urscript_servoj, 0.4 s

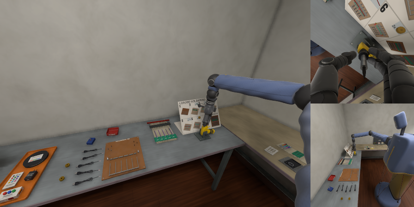R joints 106 63 -111 84 -84 8 160, 767 -640 951, 0 0 -100, 63 -78 0, 32, tips 0 -28 177, 15 27 178, -15 26 178. Torso joints 678. Base. Head -16 27. Camera 144 -34 1524, 86 -24 -46, -27 -96 0
servoj([1.8579, 1.1073, -1.9410, 1.4609, -1.4711, 0.1349, 2.7981])
rq_move(202)
set_thumb([0.000, -0.028, 0.177])
set_index([0.015, 0.027, 0.178])
set_middle([-0.015, 0.026, 0.178])
set_torso([0.678])
set_base([0.000, 0.000, 0.0000])
set_head([-0.2766, 0.4688])

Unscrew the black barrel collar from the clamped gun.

servoj([1.8864, 1.1042, -1.9825, 1.4671, -1.4536, 0.1490, 2.7789])
rq_move(223)
set_thumb([0.000, -0.020, 0.177])
set_index([0.015, 0.021, 0.178])
set_middle([-0.015, 0.020, 0.178])
set_base([0.000, 0.000, -0.0002])
